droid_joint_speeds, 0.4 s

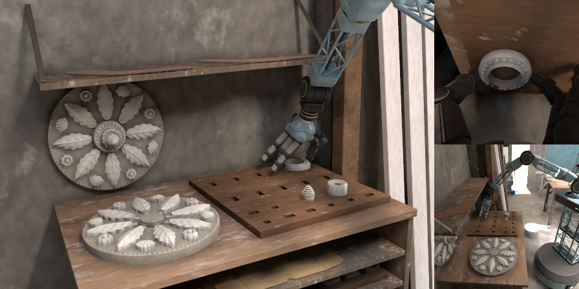R joints 37 61 3 77 8 21 -110, 804 -500 48, 34 -14 -93, 38 93 0, 94, tips 0 -63 176, 30 118 162, 0 54 178, -30 118 163. Torso joints 628. Base. Camera 36 867 541, 61 -75 -27, -78 -62 -5

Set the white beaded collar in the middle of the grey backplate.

[0.00, -0.06, 0.00, 0.03, -0.01, 0.03, 0.01, 0.48, 0.000, 0.013, 0.000, 0.000, -0.025, 0.017, 0.000, -0.011, -0.002, 0.000, -0.012, 0.008, 0.000, 0.000, 0.000, 0.000]
